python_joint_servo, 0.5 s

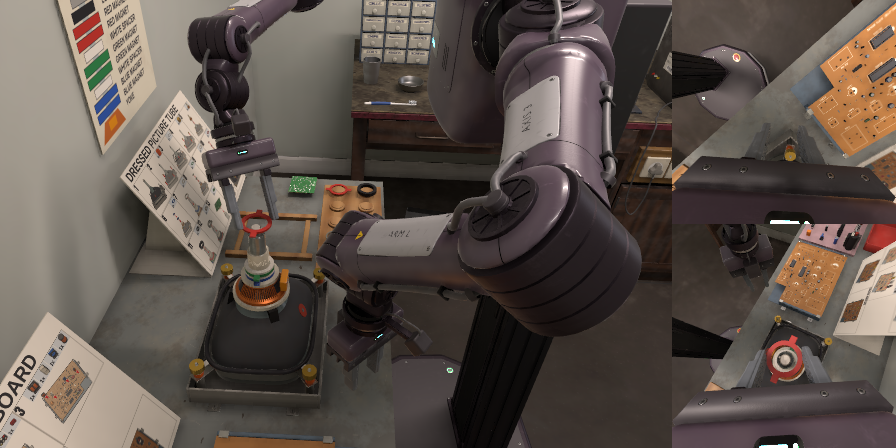R joints 79 19 -90 88 -63 13 -137, 425 92 315, -24 48 -84, 90 44 0, 50. L joints 76 74 -126 126 -49 -29 -97, 254 283 160, 0 -1 -100, 76 66 0, 38. Torso joints 881. Base. Camera 322 775 834, -3 -79 -61, -100 3 2
right.servo_j([1.376, 0.324, -1.578, 1.538, -1.104, 0.233, -2.382])
right.gripper.move(0.050)
left.servo_j([1.334, 1.290, -2.193, 2.193, -0.852, -0.510, -1.698])
left.gripper.move(0.038)
torso.move(0.881)
base.move(0.000, 0.000, 0.000)

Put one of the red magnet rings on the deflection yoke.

right.servo_j([1.389, 0.276, -1.611, 1.504, -1.123, 0.202, -2.378])
right.gripper.move(0.040)
left.servo_j([1.334, 1.290, -2.193, 2.193, -0.851, -0.509, -1.700])
